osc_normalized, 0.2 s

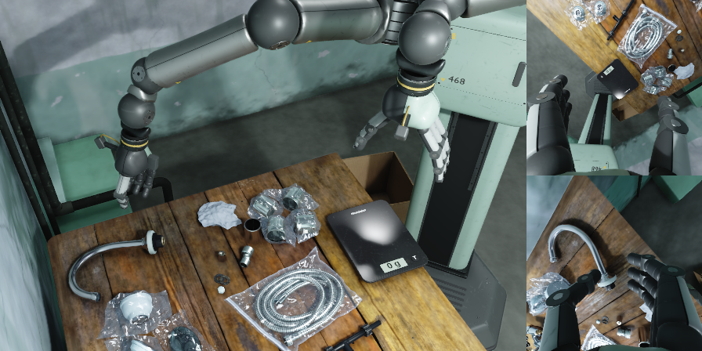R 553 -671 125, 20 -13 -97, -97 -13 -18, 38, tips 0 -29 145, 23 27 146, 0 27 146, -23 27 146. L 476 -97 408, 0 0 -100, 0 -100 0, 126, tips 0 76 145, 23 -74 147, 0 -74 147, -23 -74 147. Camera 1275 13 1111, -65 -31 -70, -42 91 -1

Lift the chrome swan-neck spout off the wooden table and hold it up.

[0.186, -0.021, -0.058, -0.028, -0.003, 0.219, 0.40, 0.000, 0.000, 0.000, 0.000, 0.000, 0.000, 0.000, 0.000, 0.000, 0.000, 0.000, 0.000, 0.000, 0.000, 0.000, 0.000, 0.000, 0.000, -1.00, 0.000, 0.000, 0.000, 0.000, 0.000, 0.000, 0.000, 0.000, 0.000, 0.000, 0.000, 0.000]
